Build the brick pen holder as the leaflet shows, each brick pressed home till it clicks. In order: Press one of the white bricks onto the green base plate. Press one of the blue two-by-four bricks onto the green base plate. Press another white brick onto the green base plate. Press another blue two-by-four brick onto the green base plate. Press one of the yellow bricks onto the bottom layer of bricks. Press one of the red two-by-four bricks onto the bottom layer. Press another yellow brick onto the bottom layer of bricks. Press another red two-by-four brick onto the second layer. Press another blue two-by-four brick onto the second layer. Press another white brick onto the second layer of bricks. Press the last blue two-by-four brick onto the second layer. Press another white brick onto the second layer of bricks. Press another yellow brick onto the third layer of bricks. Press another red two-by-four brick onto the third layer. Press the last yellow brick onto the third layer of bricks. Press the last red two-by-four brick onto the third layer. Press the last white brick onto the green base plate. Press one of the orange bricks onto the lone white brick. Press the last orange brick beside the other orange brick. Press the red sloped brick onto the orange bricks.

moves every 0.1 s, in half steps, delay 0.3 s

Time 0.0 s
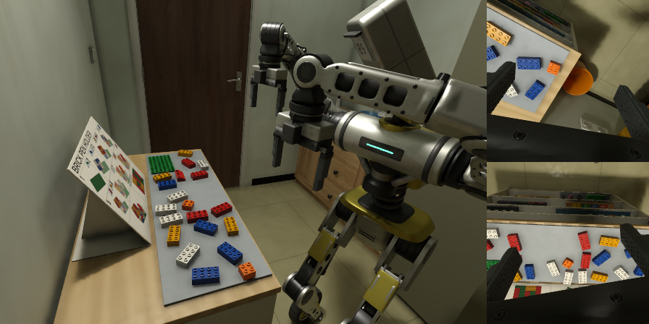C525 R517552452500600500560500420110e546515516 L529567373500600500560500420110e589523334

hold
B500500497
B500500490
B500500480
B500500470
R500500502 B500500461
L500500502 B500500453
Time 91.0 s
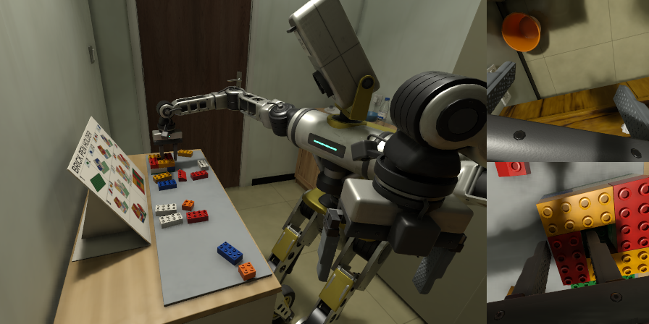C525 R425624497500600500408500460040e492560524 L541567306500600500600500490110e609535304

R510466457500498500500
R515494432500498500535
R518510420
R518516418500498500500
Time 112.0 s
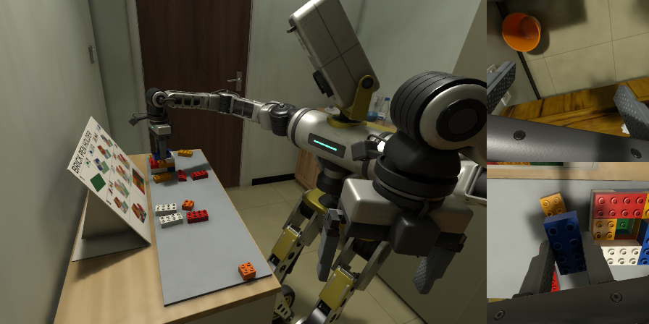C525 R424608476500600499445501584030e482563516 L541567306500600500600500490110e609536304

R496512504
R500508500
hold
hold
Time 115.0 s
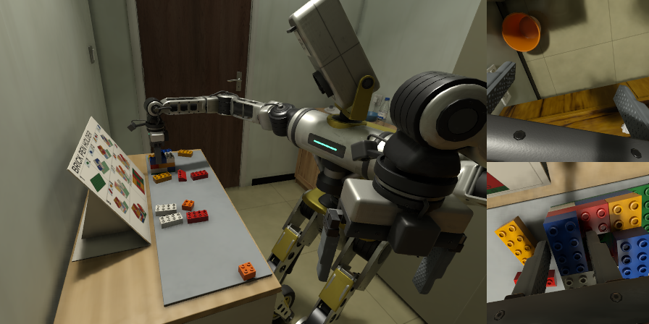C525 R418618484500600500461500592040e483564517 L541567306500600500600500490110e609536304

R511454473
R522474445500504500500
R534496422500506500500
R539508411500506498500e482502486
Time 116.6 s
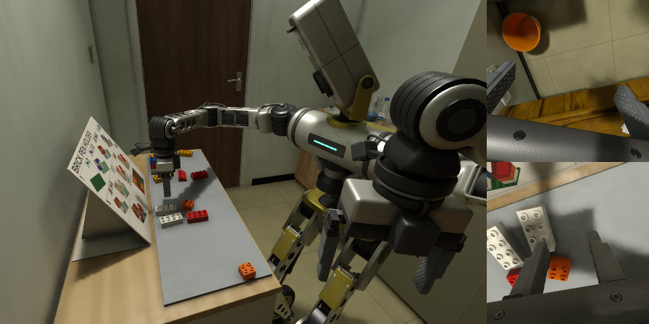C525 R443619426500600500472500596043e468572495 L541567306500600500600500490110e609535304

hold
hold
hold
hold
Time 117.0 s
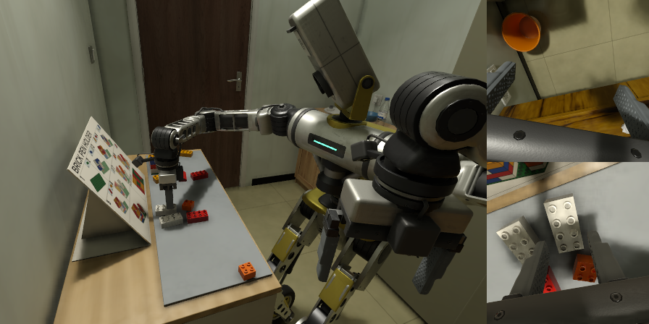C525 R446623419500600500474500597043e466575488 L541567306500600500600500490110e609536304

R500518500
R500536500
R500534500
R500520500
R500510500
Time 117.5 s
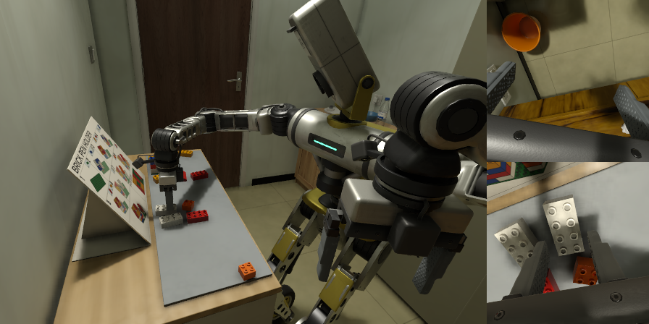C525 R446624419500600500474500597043e466575489 L541567306500600500600500490110e609536304

hold
hold
R500498500500500500460
R500498500500500500460
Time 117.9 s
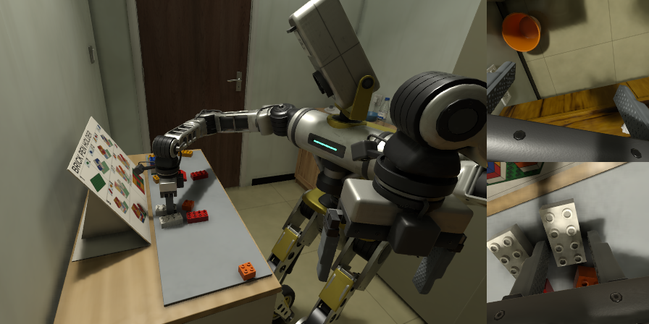C525 R446629419500600500474500597043e467577489 L541567306500600500600500490110e609536304

R500500500500500500460
R500500500500500500490
R500498500500502500490
R498484502500510500490
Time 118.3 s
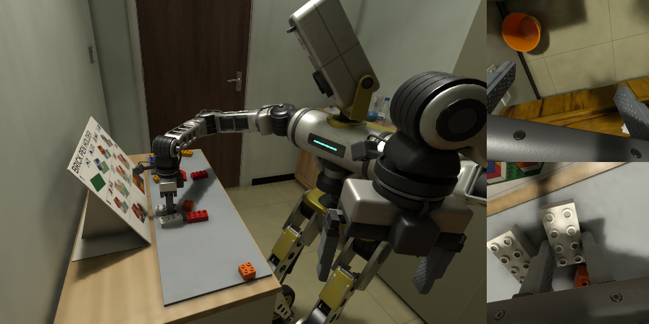C525 R446629419500600500474500597030e467577489 L541567306500600500600500490110e609536304

R497470506500518500500
R489462525500526500500
R479458544500534500500
R470462557500536500500
R468470564500536498500
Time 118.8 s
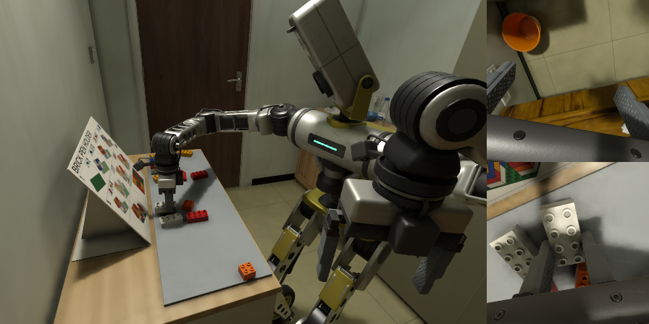C525 R446626420500600500481500598030e467576489 L541567306500600500600500490110e609536304

R467476566500536498500
R467478568500536500500
R465480568502536502500
R465482568502536500500
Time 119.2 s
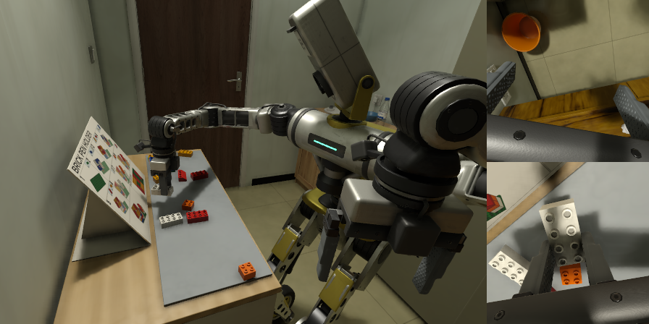C525 R440618432500600500508500600030e469572497 L541567306500600500600500490110e609536304

R465484568500536500500
R465486568500536500500
R465488568500536500500
R465488570500534500500
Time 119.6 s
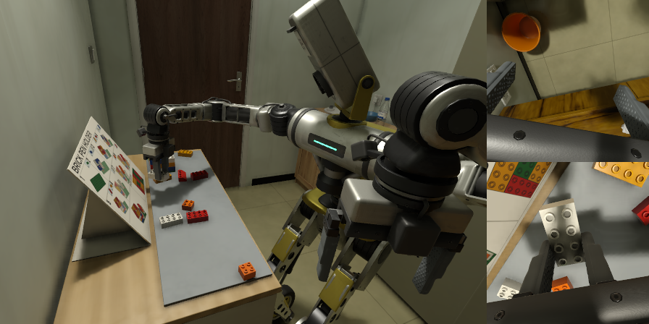C525 R432613447500600500536500593030e474569505 L541567306500600500600500490110e609536304

R465488570502534500500
R467490570502536502500
R465492568500536502500
R465494570500536500500
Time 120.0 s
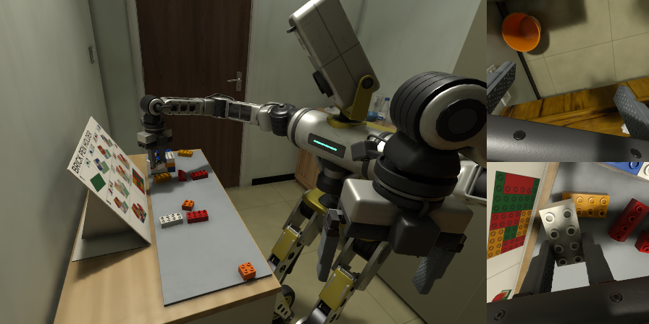C525 R424610462500600499560500580030e477566510 L541567306500600500600500490110e609536304

R465496570500536500500
R465500566500534502500
R471506553502530502500
R480512538502522500500
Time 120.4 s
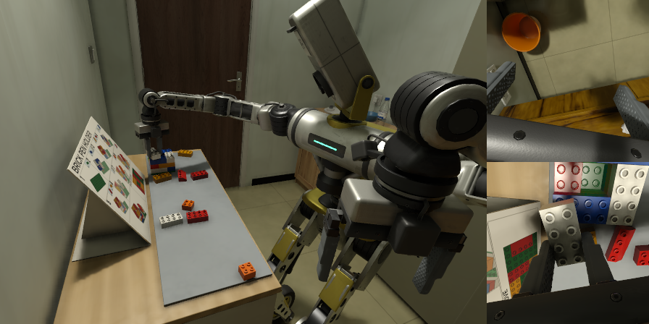C525 R418609476500600500577500563030e479565513 L541567306500600500600500490110e609536304

R490512521500512500500
R497510506
R500508500
hold
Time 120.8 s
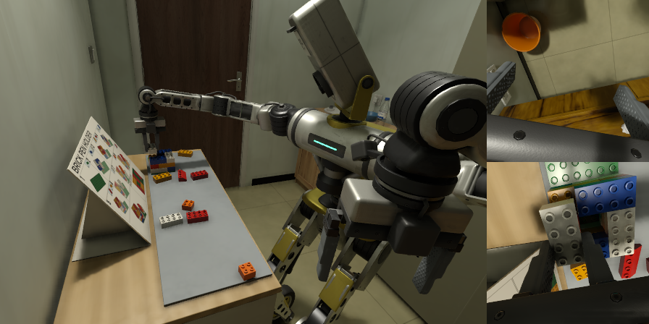C525 R411610490500600500591500541030e479565512 L541567306500600500600500490110e609536304

hold
hold
R500512500
R502524500
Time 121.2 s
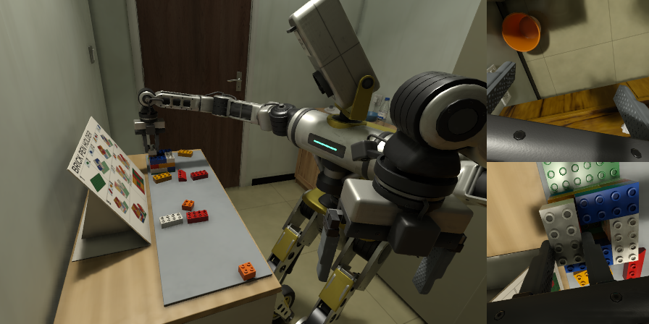C525 R410611491500600500592500540030e479565512 L541567306500600500600500490110e609536304

R502524500
R502518500
R502512500
R500510500
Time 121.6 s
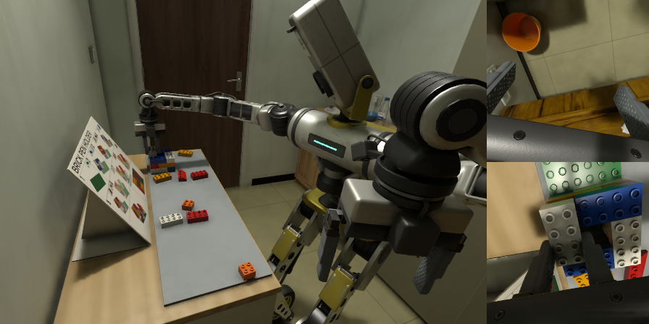C525 R410613491500600500592500540030e479566513 L541567306500600500600500490110e609536304

R500514500
R500518500498500498500
R500526500
R500532500496500496500
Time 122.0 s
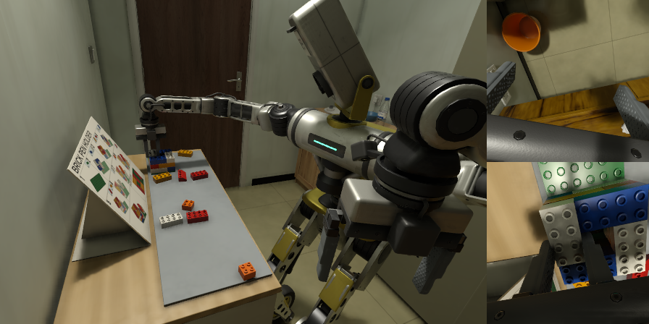C525 R411617491500600500592500540030e480566513 L541567306500600500600500490110e609536304

R502518500500500498500
R502506500
R502504500502500500500
hold
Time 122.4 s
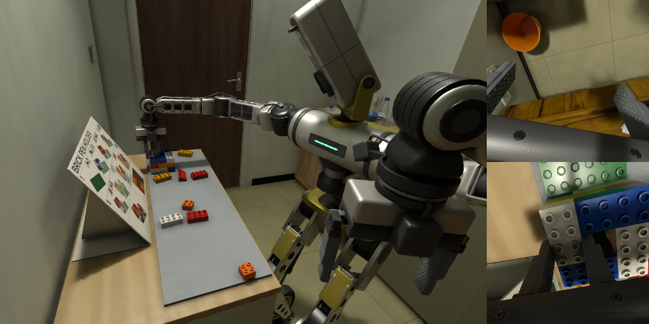C525 R411618491499600499592501539030e479566513 L542568306500600500600500490110e609535304

R500502500
hold
R500504500502498500510
hold
R500502500502500500500
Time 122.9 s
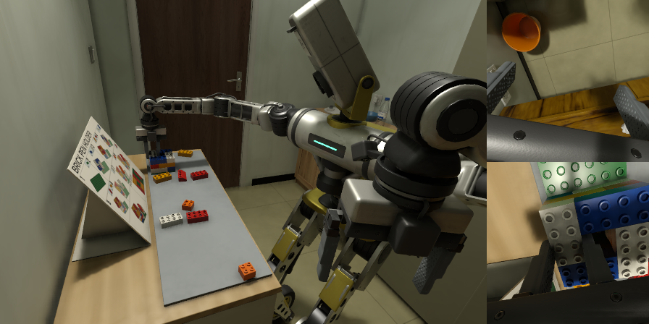C525 R411618491499600499592501539030e480566513 L541568306500600500600500490110e609536304

hold
R500496500
R500484500
R500468498
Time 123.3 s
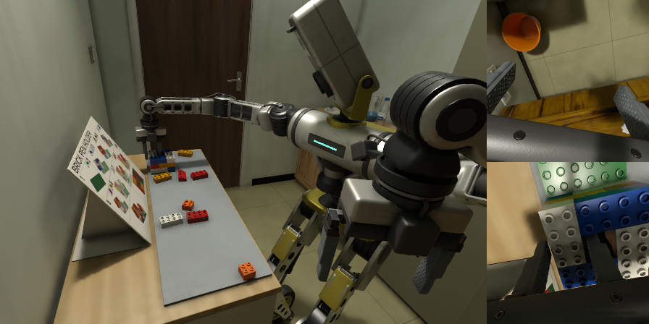C525 R411619491500600500592500540040e480566513 L541567306500600500600500490110e609536304

R503452494500496500500
R510446485500492500500e498484502
R525468465500486500500
R539498446500484500535
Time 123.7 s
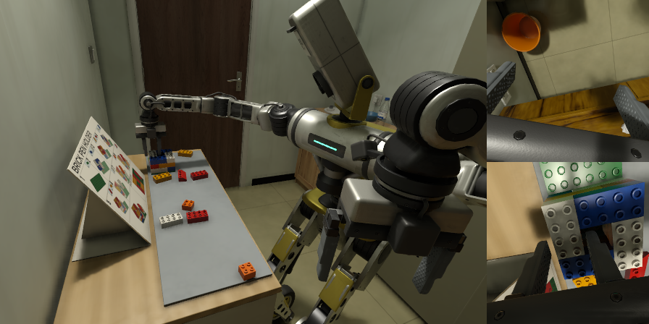C525 R411614490500600500592500540040e479566513 L541567306500600500600500490110e609535304

R542522439500484498500
R540532441500484498500
R539542446500482500500
R533548452500482500500
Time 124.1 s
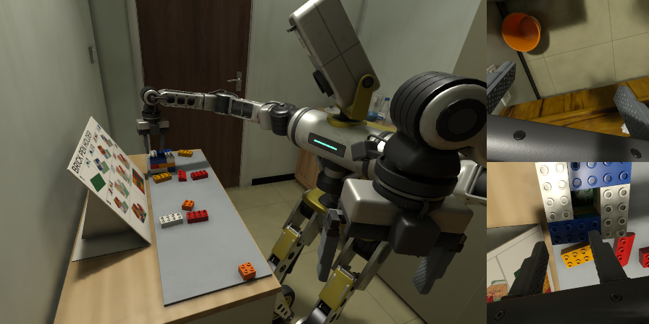C525 R417609481499600500587501550061e481564514 L541568306500600500600500490110e610535304

R521546470498486500500
R510542483498490498500
R505524493
R502508498500498500500
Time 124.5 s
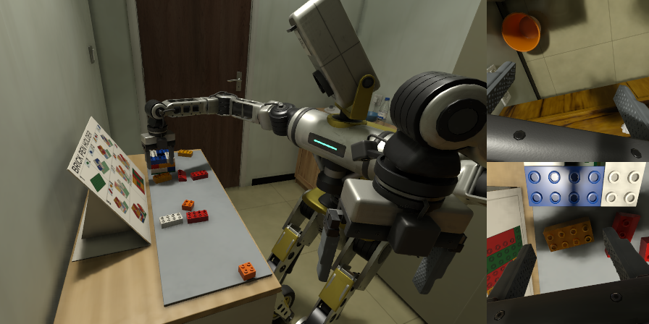C525 R425618470500600500580500560075e481565515 L541567306500600500600500490110e609535304

hold
hold
R498518500
R498536500
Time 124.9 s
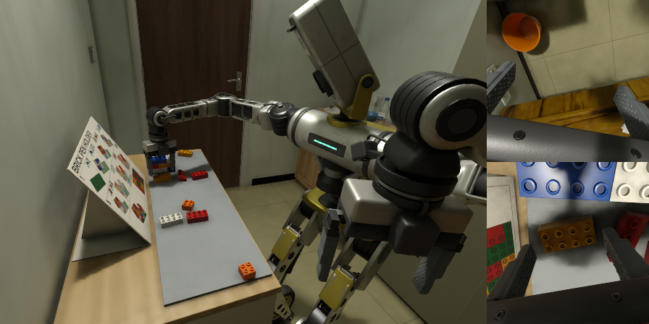C525 R426623469500600500578500563075e481565515 L541567306500600500600500490110e609535304

R500532500
R502520500
R500508500
hold
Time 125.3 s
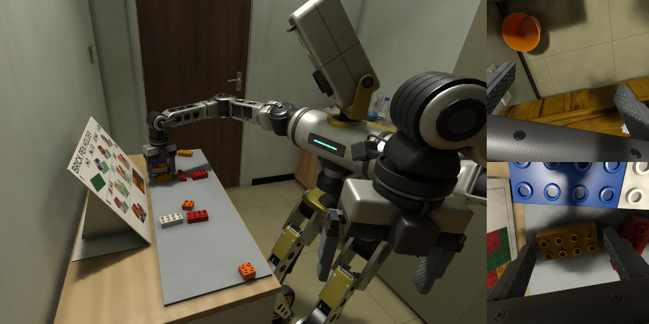C525 R426628469500600500577500563075e481566515 L541567306500600500600500490110e610535304

R500500500
R500500500500500500460
R500500500500500500460
R500500500500500500460
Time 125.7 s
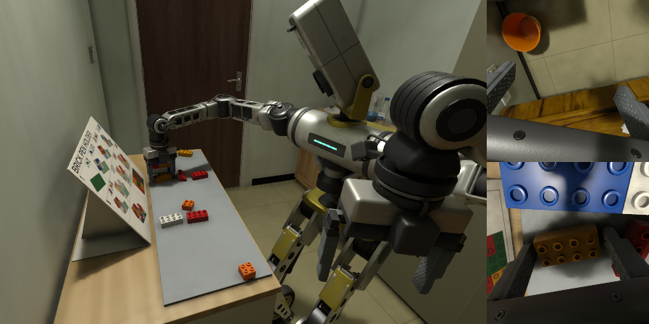C525 R426629469500600500577500563075e481567515 L541567306500600500600500490110e610535304

R500500500500500500490
R500498500500500500490
R502484500500494500490
R504470500500486500500
R508460501500476500500
R513456505500468500500
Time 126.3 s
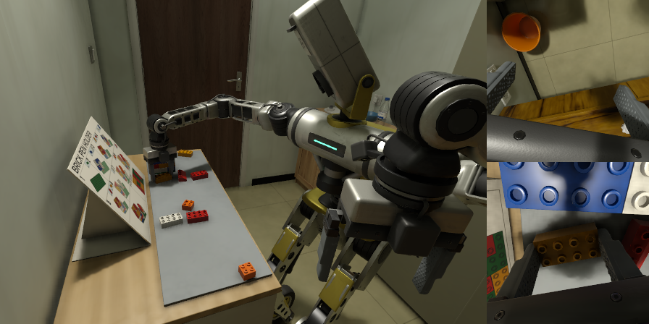C525 R426629469500600500577500563062e481567515 L541567306500600500600500490110e610535304

R515454510500464500500
R516456514500462500500
R516458518500462500500
R512460523500464500500
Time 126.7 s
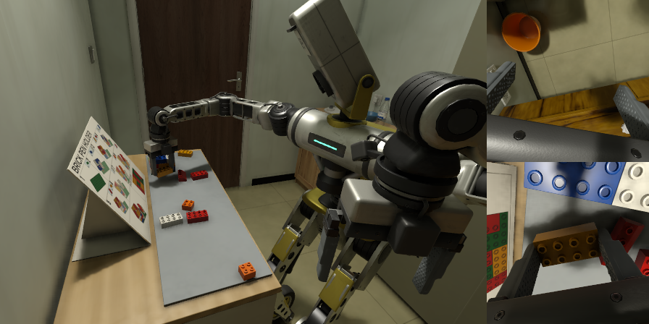C525 R427621469500600500565500576062e483565516 L541567306500600500600500490110e609535304

R511466531500464500500
R510470535500464498500
R506476540500464500500
R505482544500462500500
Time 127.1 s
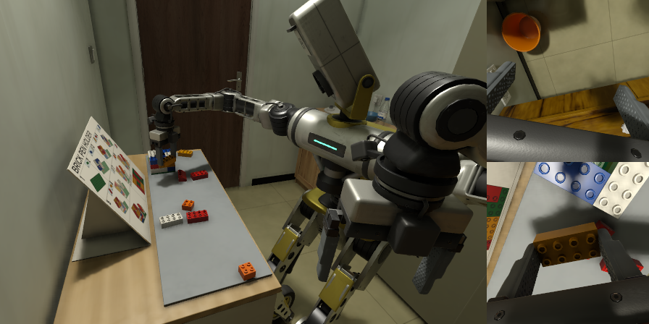C525 R431612473499600500541500591062e486561520 L541567306500600500600500490110e609535304

R501488548502462500500e522494518
R497494549502464500500e518500514
R493500547500464500500
R489504547500462500500
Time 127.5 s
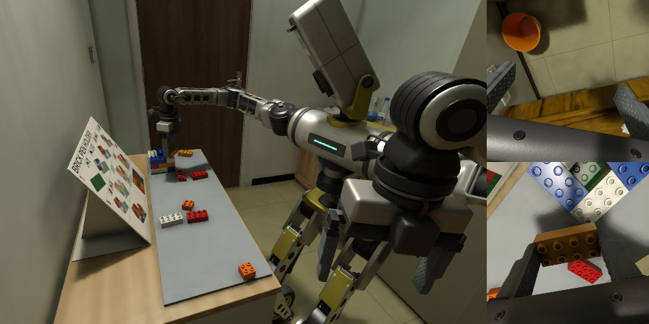C525 R432606482500600499514501599062e491558524 L541567306500600500600500490110e609535304

R483510544500462500500
R478514539500464500500
R471516529502470500500
R468516519502476502500
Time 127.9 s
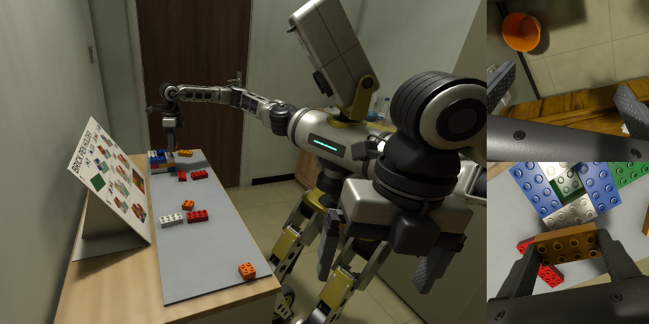C525 R431606492500600500489500599062e495558526 L541567306500600500600500490110e609535304

R479514508500486502500
R494512503
R500508500
hold
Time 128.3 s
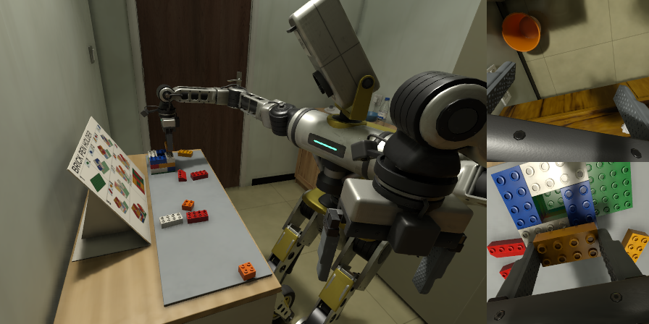C525 R426609499500600500465500593062e493559525 L541567306500600500600500490110e609535304

hold
R500500500
hold
hold
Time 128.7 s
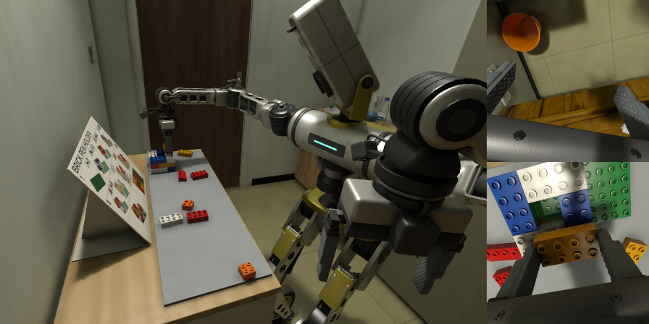C525 R424611500500600500461500592062e492559524 L541567306500600500600500490110e609535304

R500504500
R500508500
R500508500
R500508500
R500512500
R500518500
R500528500
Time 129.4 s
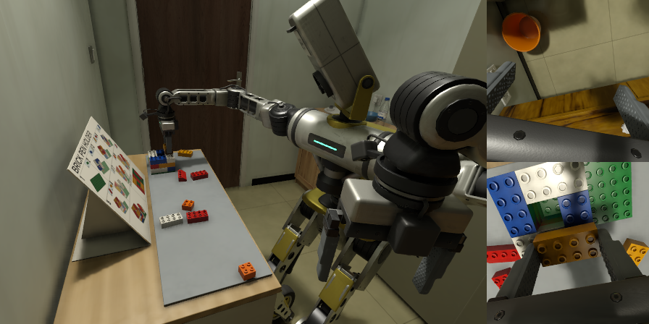C525 R424612500500600500461500592062e492559524 L541567306500600500600500490110e609535304

R500532500
R500518500
R500506500
R500504500
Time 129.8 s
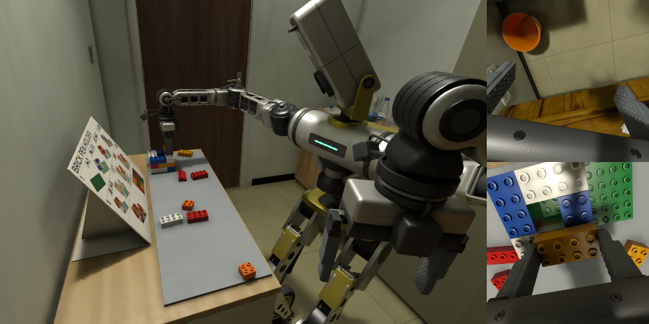C525 R424613500499600500461500592062e493559525 L542567306500600500600500490110e609535304

hold
hold
hold
R500504500500500498510
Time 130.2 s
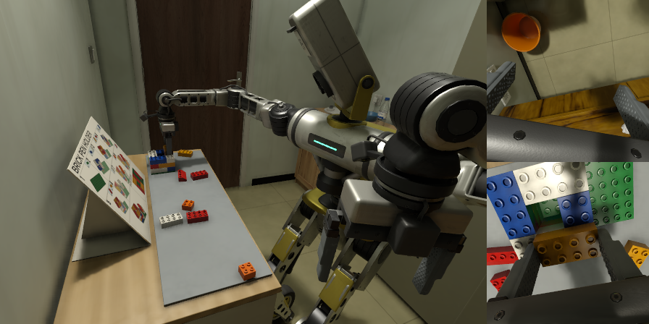C525 R424613500499600500461500592062e492559525 L541568306500600500600500490110e609536304

hold
hold
hold
R500492500
R500476500
